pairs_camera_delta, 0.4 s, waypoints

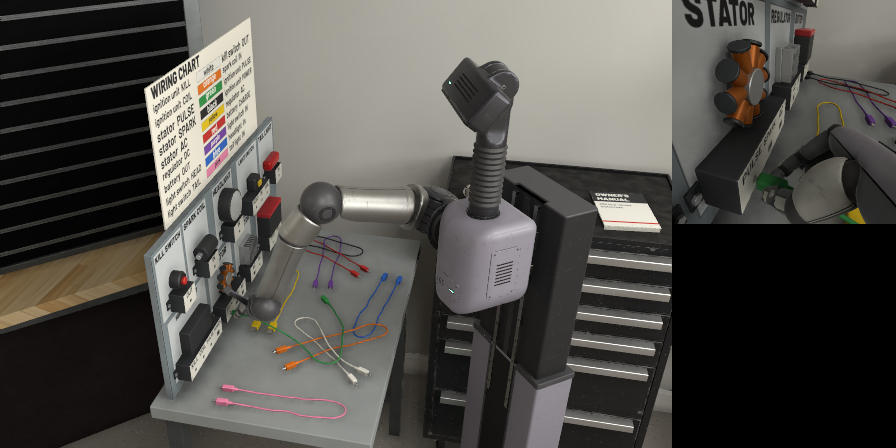R -249 225 1780, -65 51 57, 35 -46 82, 0, tips 11 30 103, 13 49 106, 6 38 52, -9 37 47. Base. Camera 1122, -1 -87 -49

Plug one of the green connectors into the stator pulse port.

position x=-10 y=+1 z=+0 rotation rx=+0.0 ry=+0.7 rz=+0.5 grip=-1 thumb thumb_x=+8 thumb_y=+33 thumb_z=-19 index index_x=+8 index_y=-36 index_z=-23 middle middle_x=+0 middle_y=+0 middle_z=+0 ring ring_x=+0 ring_y=+0 ring_z=+0 | base forward=+0 left=+0 turn_left=+0.0
